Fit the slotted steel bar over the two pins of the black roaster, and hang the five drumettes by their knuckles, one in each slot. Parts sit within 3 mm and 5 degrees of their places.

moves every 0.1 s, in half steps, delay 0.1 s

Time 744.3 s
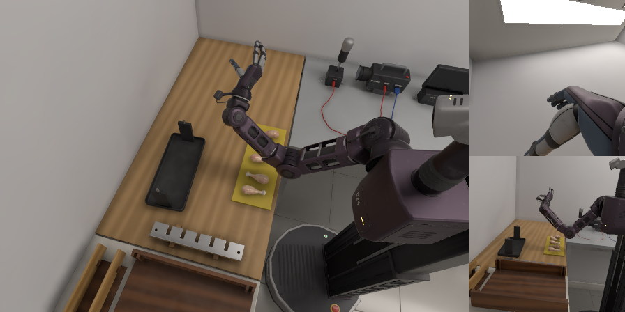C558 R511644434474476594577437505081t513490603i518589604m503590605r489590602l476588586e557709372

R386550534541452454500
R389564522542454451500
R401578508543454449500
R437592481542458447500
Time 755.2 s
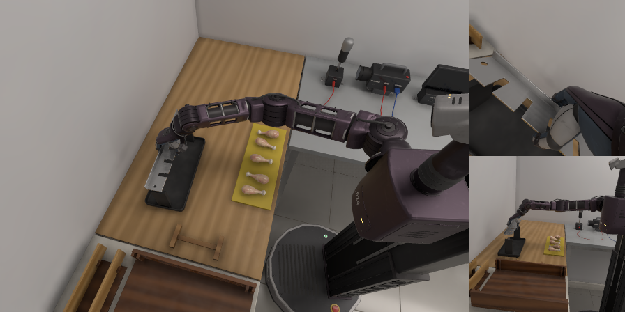C558 R451707381502600494402503518035t513513604i517564605m503559604r490561602l477568591e539665393

R502510499499498513500
R502510499499498513500
R503508497499498513500
R504502498
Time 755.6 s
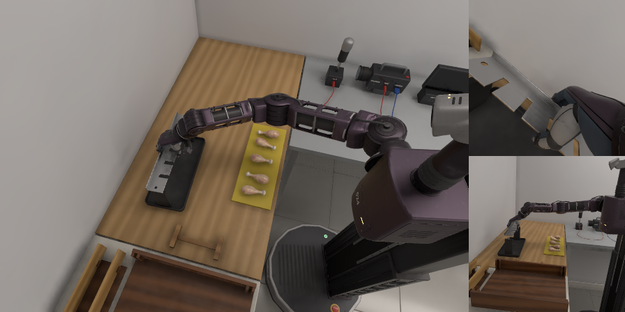C558 R450710381493600494402494516035t513513604i517564605m503559604r490561602l477568591e542668397

hold
hold
R499502498501500502500
R497506499502498504500
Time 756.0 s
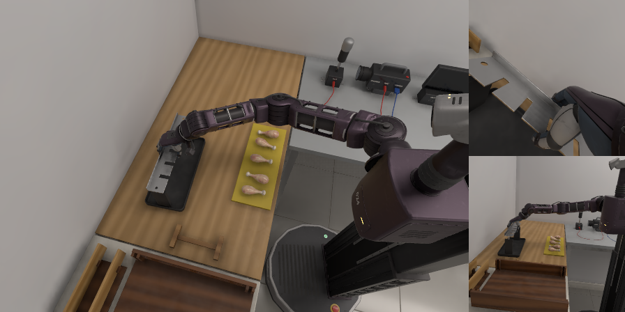C558 R450711381490599494402491516035t513513604i517564605m503559604r490561602l477568591e543670398

R499510498502498504500
R503510497
R503512497
R503512497i501488498r500498500l499496501
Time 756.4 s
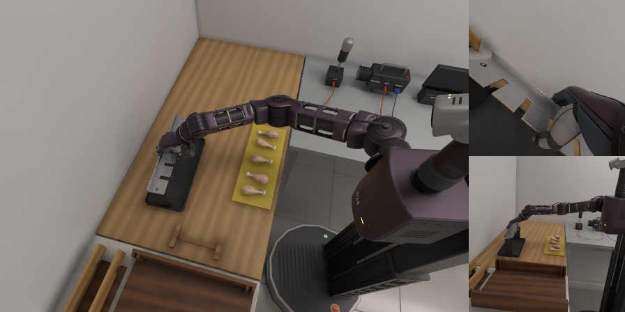C558 R449713381488599494402489515035t512513604i517564605m503559604r490560602l477568591e543671397

R503512497
R504516498
hold
R502514499t500516498i500490498r500498500l500497501
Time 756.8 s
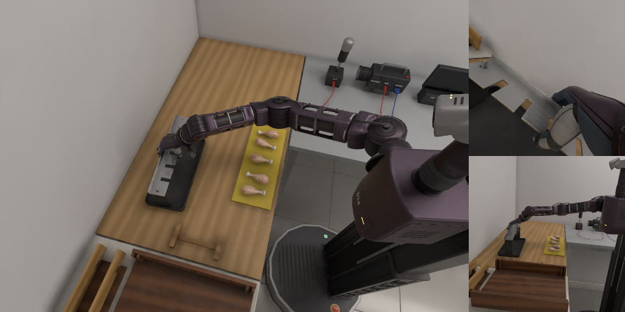C558 R449715381487599494402488515034t512514604i518563605m503558604r490560602l477569591e543672397

Rt500515498i499491499m500501500
Rt500514498i499492499
R502508499t500513499l500497500
R502496499499502498500i500492499
R502482499t501515498i500491499
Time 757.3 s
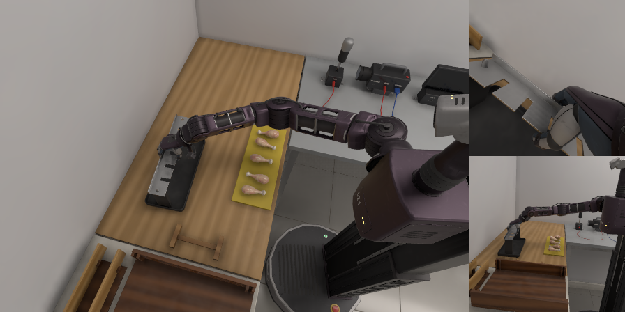C558 R449715381487599494402488515035t512513604i518563605m503559604r490559602l476569591e543672397

R502472499t501517498l500497501e499482509
R504464498t501519497i500490499m500499500r500498499l500496501
R506472498t501520497i500489498l500496501
Rl501497500
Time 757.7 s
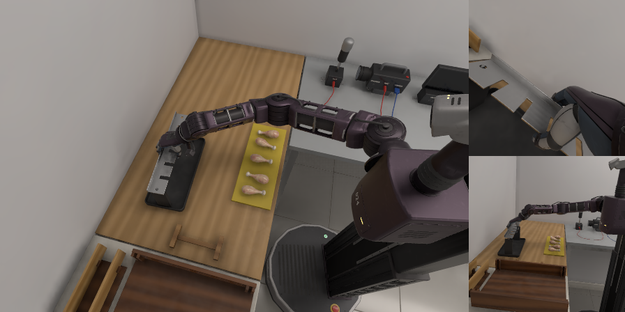C558 R449712381488599494402489515035t512513604i518563605m503559604r490559602l476569592e543670398

Rt500518497i499489498r500499500l501499500
Rt502510498i499492499m500497500
R501500497t501488502i500509502m500505501r500506501l500499500
Rt501485502
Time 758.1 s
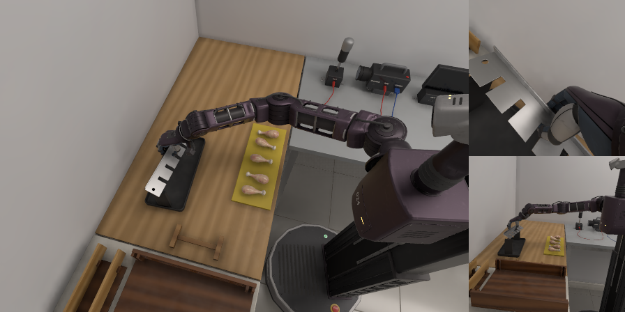C558 R450710381488599494402489516015t512527603i517553603m503557604r490558602l477566592e543669398

Rt500484501i500510501
Rt500488501
R504500498i500501500
hold
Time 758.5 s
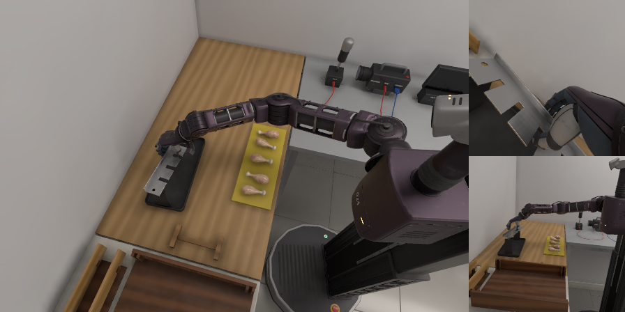C558 R449710381488599494402489516038t513512604i518563605m503563605r490563602l477565592e543669398

Rt500499500
Rt500502499
Rt500503499
Rt500504500
Rt500505500
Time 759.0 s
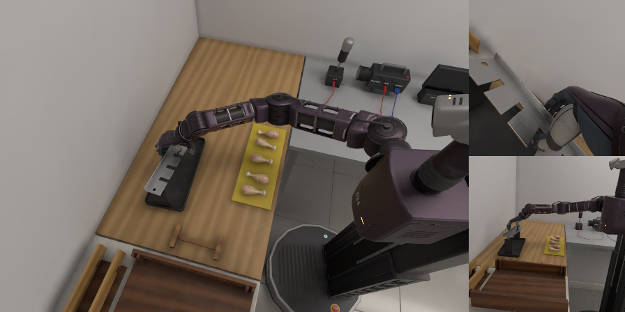C558 R449711381488599494402489516040t513510604i518563605m503563605r490563602l477565592e543669398

Rt500505500
Rt500505500
hold
Rt500503500
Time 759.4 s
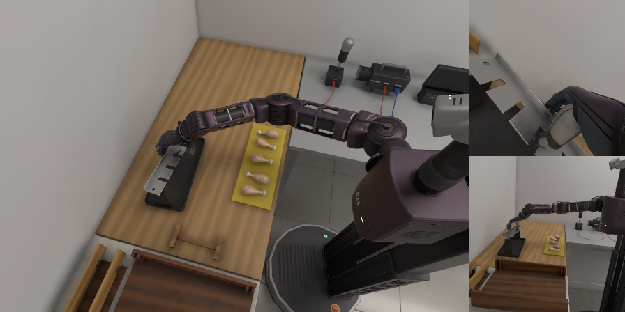C558 R449711381488599494402489516036t512515604i518563605m503563605r490563602l477565592e543669398

hold
Rt500502500
hold
hold
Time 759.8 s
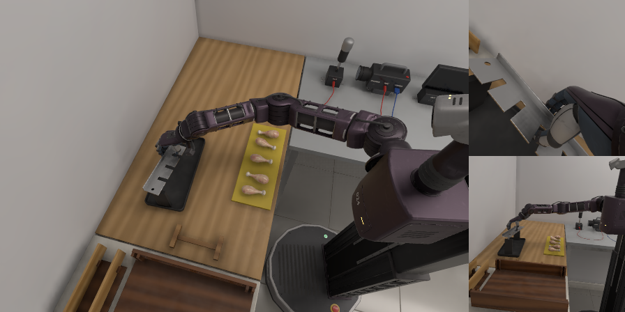C558 R449711381488599494402489516034t512516605i518563605m503563605r490563602l477565592e543669398

hold
Rt501500500
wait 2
Rt501499500
hold
R501498497500498500500
R499496498500494500500
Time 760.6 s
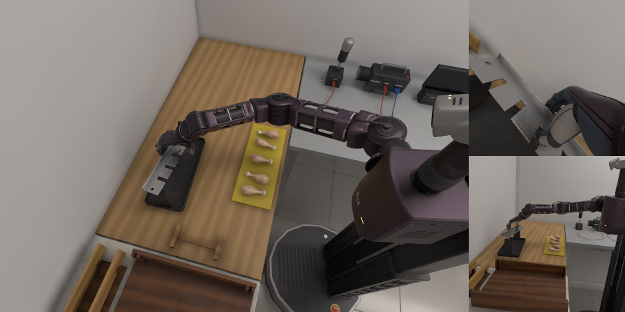C558 R449711381488599494402489516034t512516605i518563605m503563605r490563602l477565592e543669398

R497494499501492502500t501499500
R496494500503490501500
R496494502503490501500
R496494500503490501500
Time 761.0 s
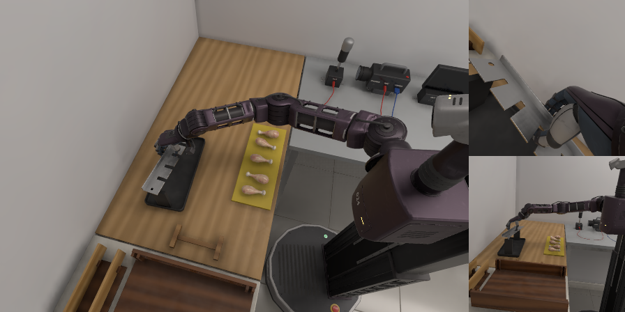C558 R449710382488599494401489510036t514515605i518563605m503563605r490563602l477565592e543669398

R496494500500490500500
R494494501500488500500t499502499
R494494502503490501500
R498496501503494501500t498502499
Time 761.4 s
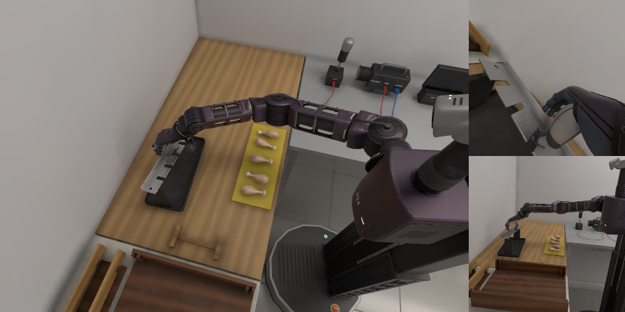C558 R447709382488599494401488502037t514514605i518563605m503563605r490563602l477565592e542668396

hold
Rt498500500
Rt500500501
hold
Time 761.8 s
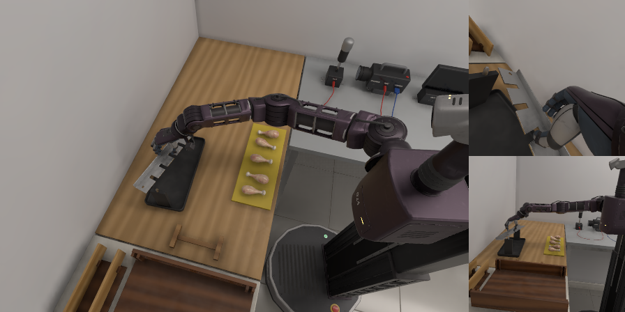C558 R447709382488599494401488499034t512516604i518563605m503563605r490563602l477565592e541668396

hold
hold
Rt500499500
hold
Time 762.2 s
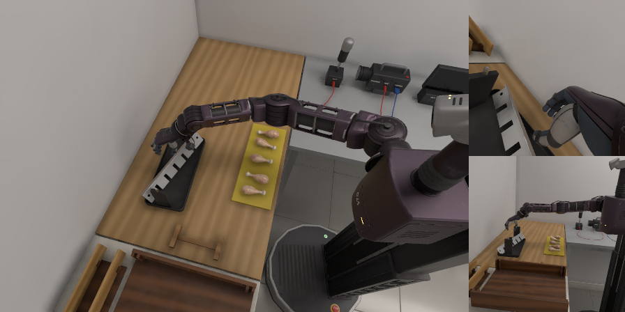C558 R447709382488599494401488499034t512516605i518563605m503563605r490563602l477565592e541668396

hold
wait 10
R501490497e500490500
R501476497e500474500
R504458498e501462502
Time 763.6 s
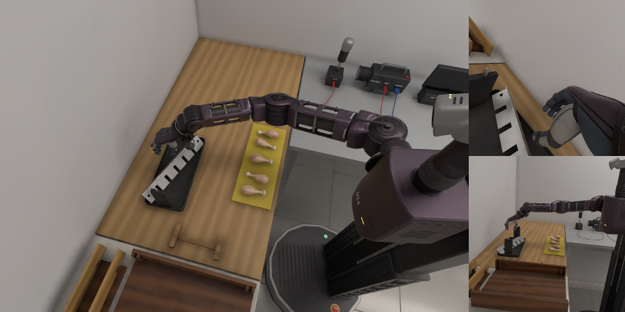C558 R446708382488599494401488499035t512515605i518563605m503563605r490563602l477565592e541667396

R504450498e501456502
R504454498e500458500
R501462497e499462498
R503478497e501474497
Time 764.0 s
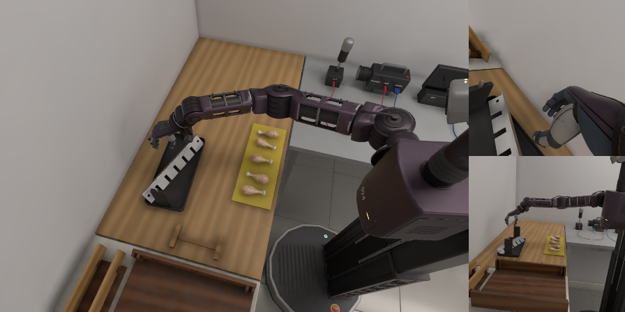C558 R447698382488599494401488499035t512515605i518563605m503563605r490563602l477565592e541658396

hold
hold
hold
hold
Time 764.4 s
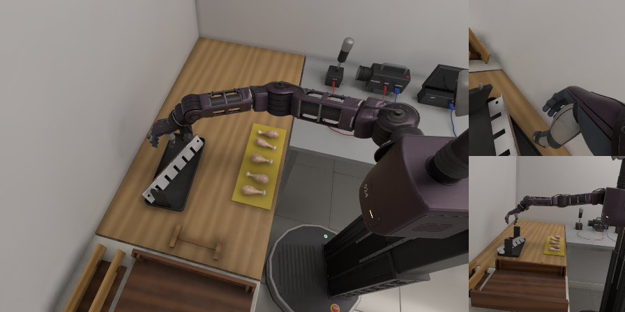C558 R447697382488599494401488499035t512515605i518563605m503563605r490563602l477565592e541655396

hold
B505503502
B517509506
B530517511
R490504491 B537521513
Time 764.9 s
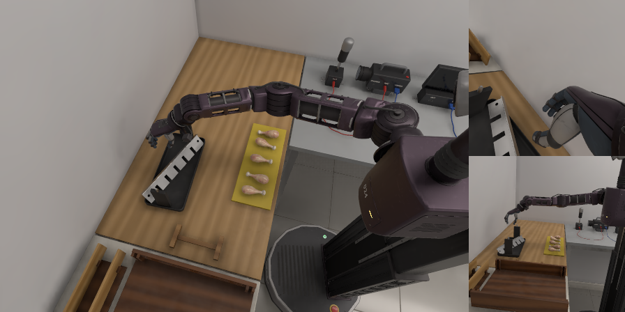C558 R445696380488599494401487499035t512515605i518563605m503563605r490563602l477565592e538655394

B535519512
B524512508
hold
hold
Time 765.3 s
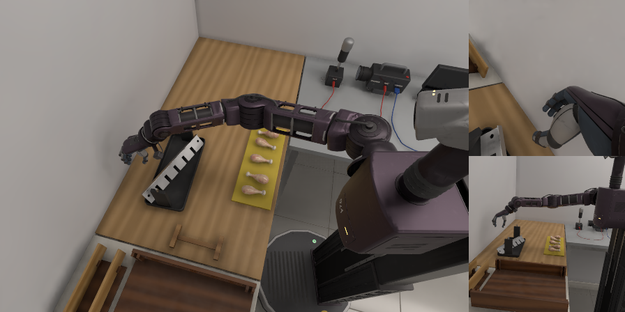C558 R425698365489599494401489495035t512515605i518563605m503563605r490563602l477565592e521655384

hold
hold
hold
hold
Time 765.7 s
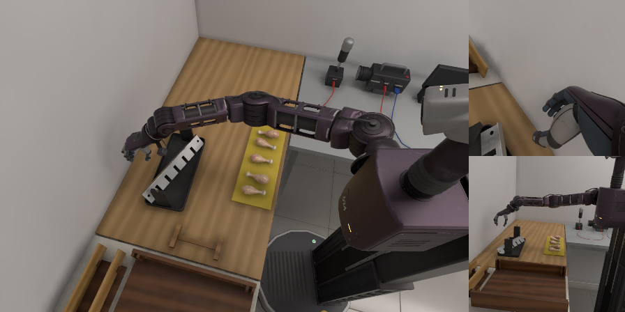C558 R429696368488599494401488496035t512515605i518563605m503563605r490563602l477565592e522655385

hold
hold
hold
hold
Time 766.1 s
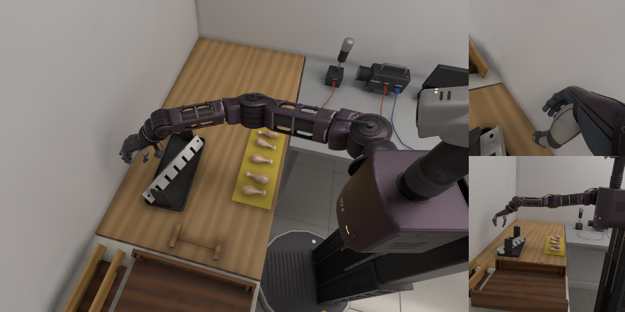C558 R427697367488599494401488495035t512515605i518563605m503563605r490563602l477565592e521655384

R513514505503510507500t500504500i500497500m500497500r500497500l500497500
R527528512506520515500t501506499m500499500
R540538517509526520500t502519495i500491498m500496499
R543542519510528522500t501507499i500496500m500499500
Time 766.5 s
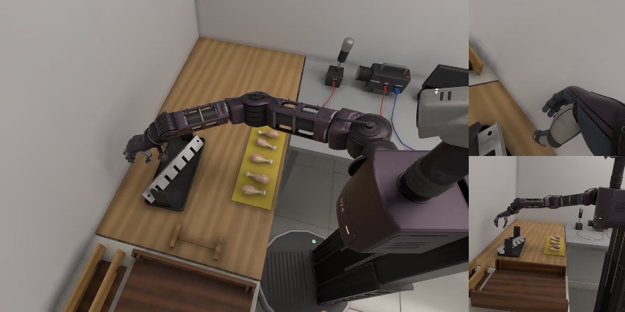C558 R430700369483599497401483502031t512518604i518561605m503561605r490561602l477563592e525658389

R545546518508530523500t501517495i500491498m500494499
R545550518508532525500t499491502i500503501m500500501
R546552521510534528500
R548554525513536529500t499487503
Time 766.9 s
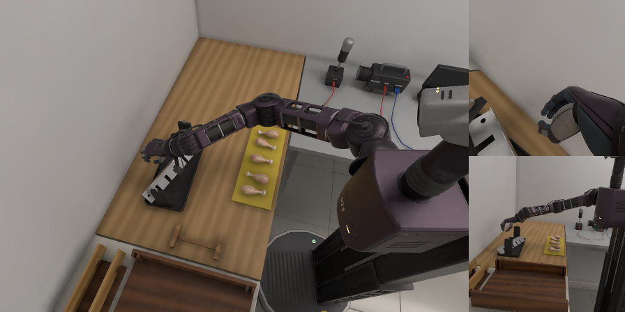C558 R438709373468594509408467521011t514532601i518554604m503557604r490560602l477562592e534668395

R550554526512536528500
R547554523512536528500i500501500
R540544517510530524500
R528530510507520517500
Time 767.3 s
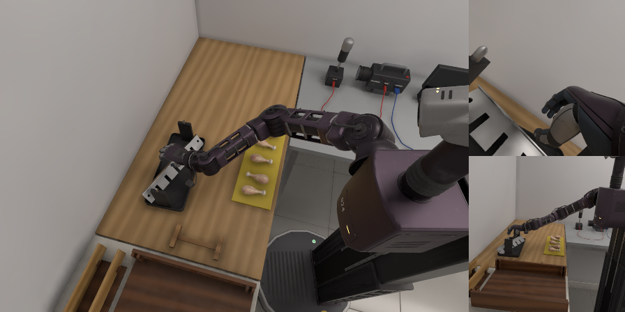C558 R448721380454585526425447540028t513519604i518559605m503560605r490560602l477562592e543681393

R515516504504510509500
R505504502502504504500
hold
R501498497
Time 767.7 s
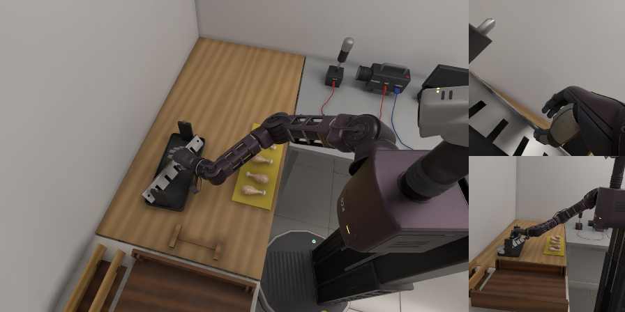C558 R451725382450580533434440545028t513519604i518560605m503560605r490560602l477562592e545685391

hold
R501498497
R499498498
R498500501
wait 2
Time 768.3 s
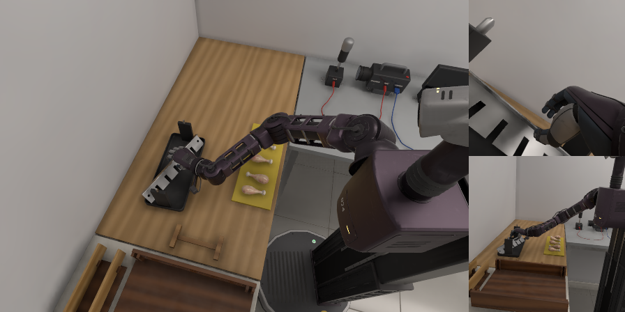C558 R451725382450580533434440545028t513519604i518560605m503560605r490560602l477562592e545685391

hold
R494508502t500503500i500499500m500499500r500499500l500498500
R488520507t501510498i500496499m500497499e489498490
R484526509t500504500i500498500m500499500l500499500
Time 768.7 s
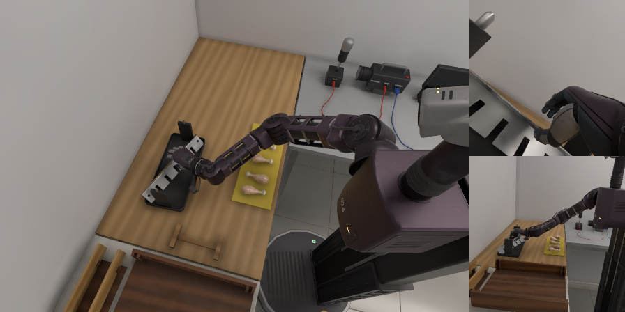C558 R450727382450580534434440545026t513520604i518559605m503559605r490560602l477561592e544686390

R484524509t500498500i500500501
R488520507i500502501
R491516504i500501500
R494510502
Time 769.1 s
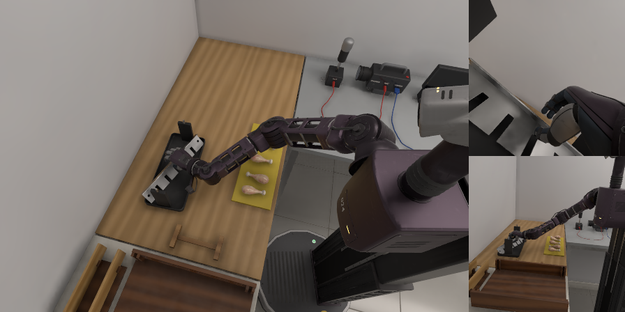C558 R447732384450580533434440545025t513521604i518558606m503558605r490559602l477561592e542686387

hold
R502498499
Rt500504500i500495500m500495500r500495500l500495500
hold
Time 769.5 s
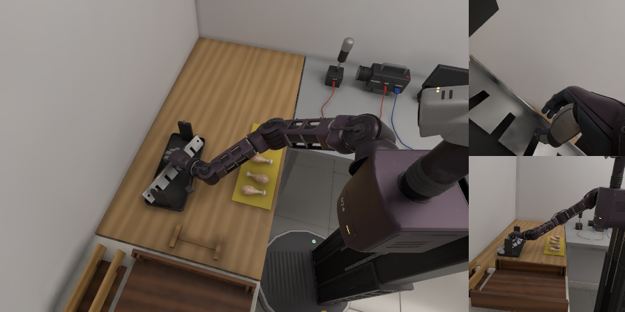C558 R446733385450580534434440545026t513520604i518558605m503558605r490559602l477561592e541686386

Ri500495500m500495500r500495500
Rt500503500i500495500m500495500r500495500l500495500
Rt500503500i500495500m500495500r500495500l500495500
Ri500495500m500495500r500495500l500495500
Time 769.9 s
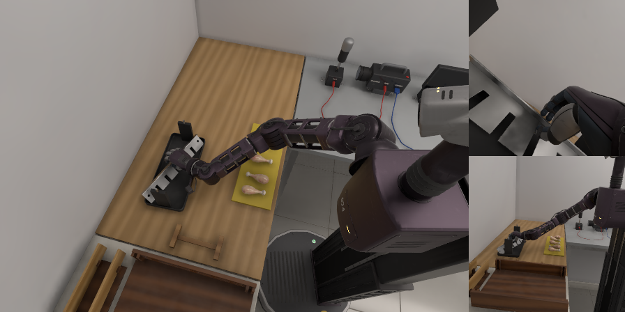C558 R446733385450580533434440545015t513524604i518552605m503552605r490553602l477554592e541686386

Rt500503500i500495500m500495500r500495500l500495500
Rt500503500i500495500m500495500r500495500l500495500
Rt500504500i500495500m500495500r500495500l500495500
Ri500495500m500499500r500495500l500495500
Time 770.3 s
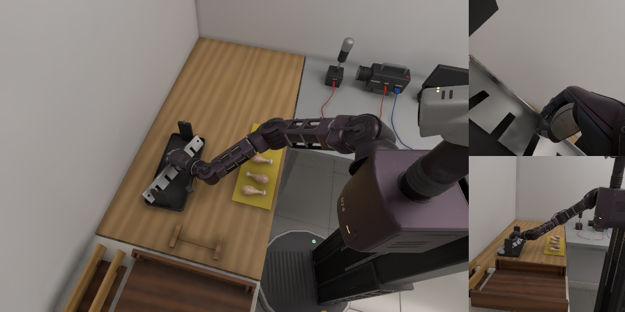C558 R446733385450580534434440545006t513528604i518546606m503546606r490546602l477548592e541686386

Rt500504500i500499499
Rt500504500i500500499r500499499
Rt500504500i500500499r500500499
Rt500506499i499493498m500497499r500498499l500497500
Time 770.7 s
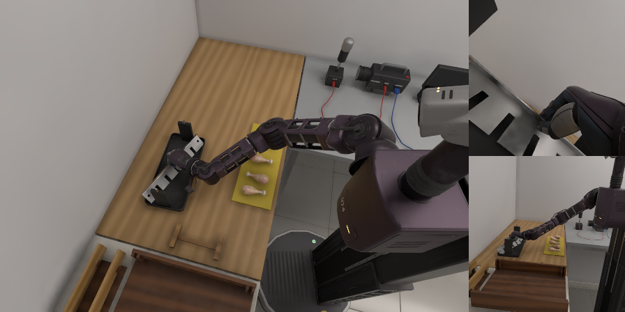C558 R446732385450580534434440545001t513531605i518544606m503546606r489545602l477544592e541686386

Rt502520491i498484493m501493497r501496499l500496500
Rt505533480i497476488m501489494r501495498
Rt506536476i497474486m501489494r501494497
R501498497t505537476m501489494r501494497l501498499
R502486499i496475485
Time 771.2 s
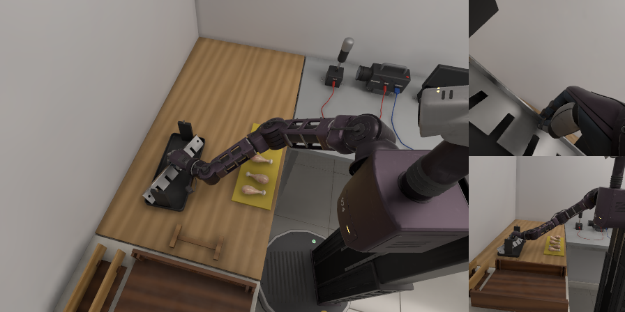C558 R446732385450580533434440545000t513533604i518542606m503543605r490543602l477541592e541686386

R502472499500502500500r501495498
R504462498t506538475i497476486
R506458498
R507462497
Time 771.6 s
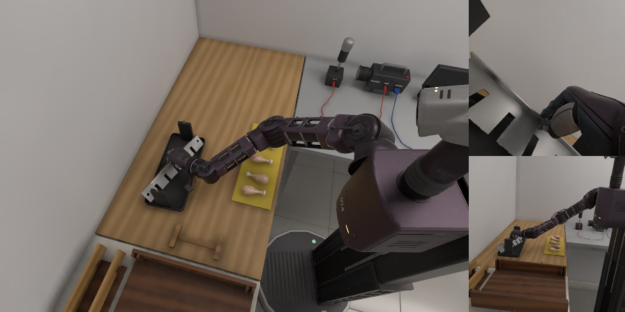C558 R446729385450580534434440545000t513532604i518542605m502542604r490542602l478539591e542685388

R505468496
R503480497
hold
Rt506538474m503492496r500499500
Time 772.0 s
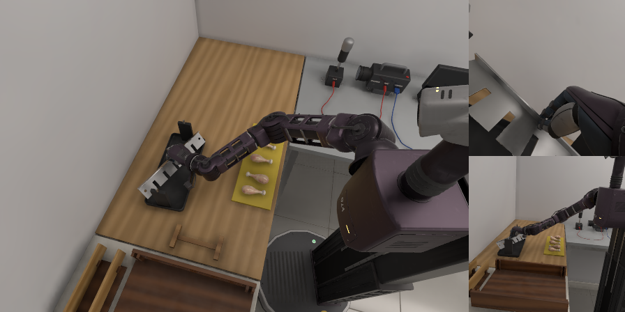C558 R447723385450580534434440545000t513532604i518542605m502541604r490541601l478539591e542683390

hold
hold
hold
hold
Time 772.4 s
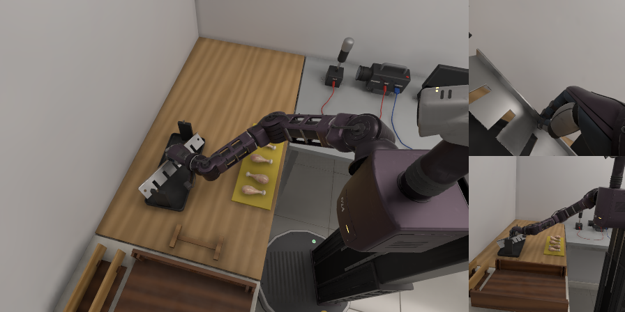C558 R447723385450580534434440545000t514533604i518542606m507542605r490541602l478539591e542683390

Rr500497499
hold
R504494498
R502480499496500491500
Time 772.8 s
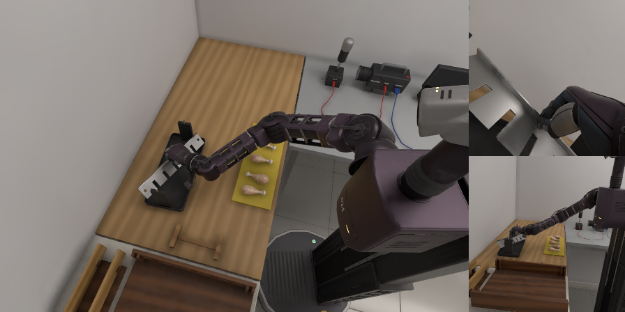C558 R447723385450580534434440545000t514533604i518542606m507542605r489541602l478539591e542683390

R498462501493500479500
R496448502491500473500i496475486m497491495r501497499e481460521
R498446501488500472500e480456519
R498450501488498472500e480458515
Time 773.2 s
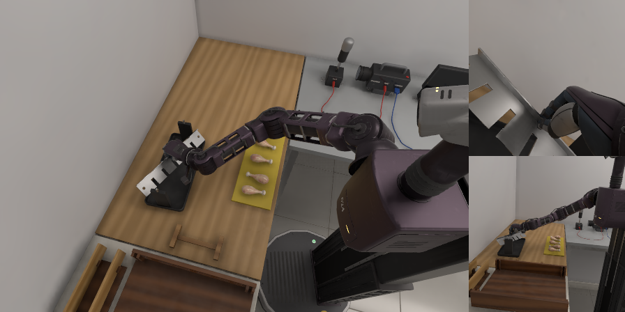C558 R446717385461587530427450548000t514533604i518542606m506542605r489541602l478539591e540679393

R496452502488496472500
R496456502487496471500m501493495
R496458502485496471500
R496464500486494473500
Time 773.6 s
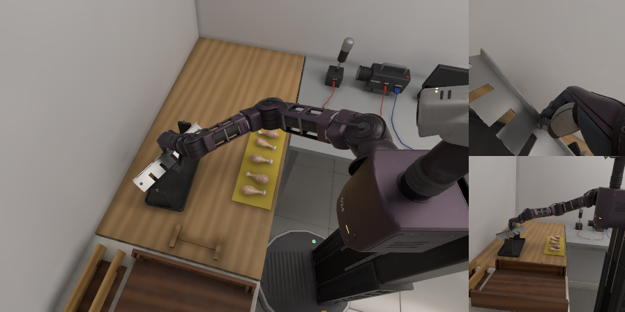C558 R446709386479595521418471550000t514533604i518543606m503542605r490540602l478539591e536671395

R494466501487494475500
R494470501486492473500
R496472500487490475500
R497476499489488479500
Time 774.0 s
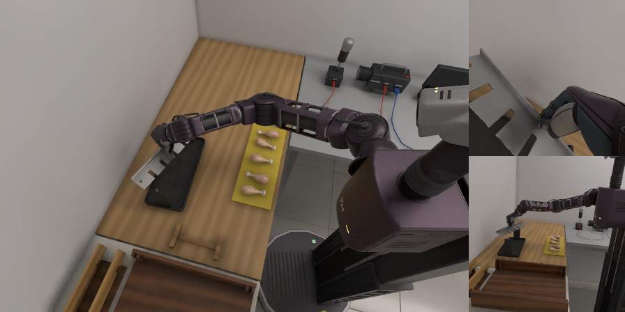C558 R445703386497599511412493547000t514533604i518543606m504542604r490540602l478539591e531664394

R498484496490484482500
R498492494494482485500
R499498494496480491500
R499500494497480493500
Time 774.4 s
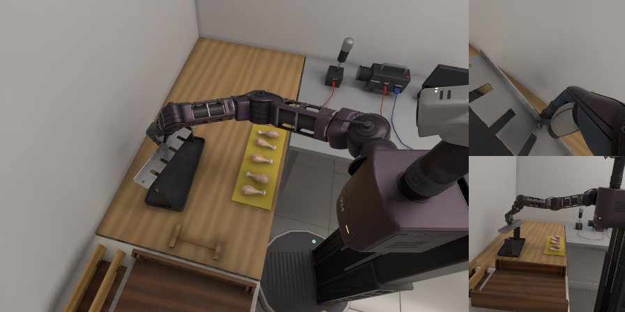C558 R444700386511599504408508537000t514533604i518543606m504542604r490541602l478539591e527660391

R501502493498478494500
R501502491498478494500
R501502493498480494500
R501500493498484494500
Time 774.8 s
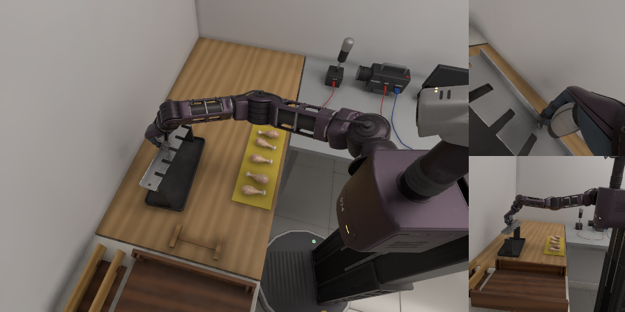C558 R444702385515599504403513522000t514533604i518543606m504542604r490541602l478539591e527660390

hold
R503498497501496497500t505538474m500493497
R503496497502496499500
R503496497500496500500
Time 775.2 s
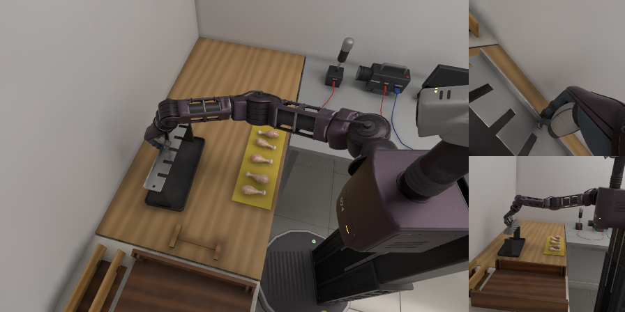C558 R444702384517598504402516514000t514533604i518543606m504542604r490541602l478539591e526659389

R503496497499496498500
hold
hold
hold
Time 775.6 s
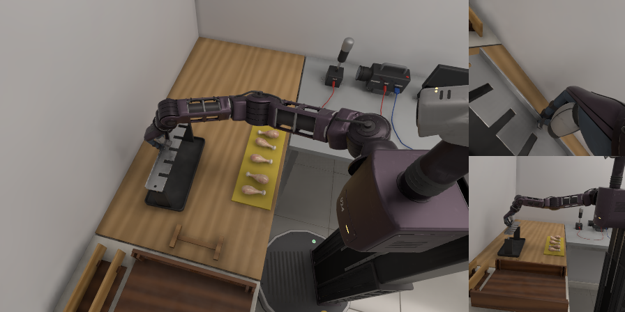C558 R444703384518598505402517512000t514533604i518543606m505542605r490541602l478539591e526659389

hold
hold
R505494496
hold
